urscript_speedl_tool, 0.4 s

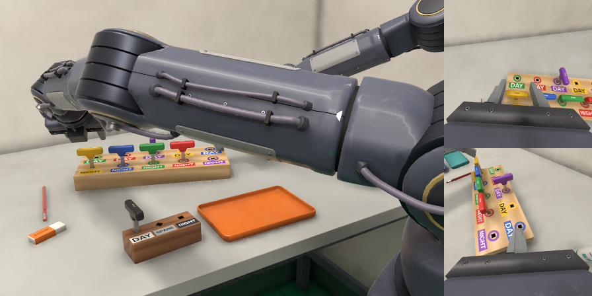R -15 337 972, -73 67 11, 14 0 99, 0. L -302 277 885, -10 62 78, 99 0 13, 51. Camera 387, -1 34 94, 100 3 0

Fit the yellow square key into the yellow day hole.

speedl(in_tool([0.000, 0.000, 0.000, 0.00, 0.00, 0.00]), a=5) # right
rq_move(255) # right
speedl(in_tool([-0.016, 0.002, 0.011, 0.00, 0.00, 0.00]), a=5) # left
rq_move(121) # left
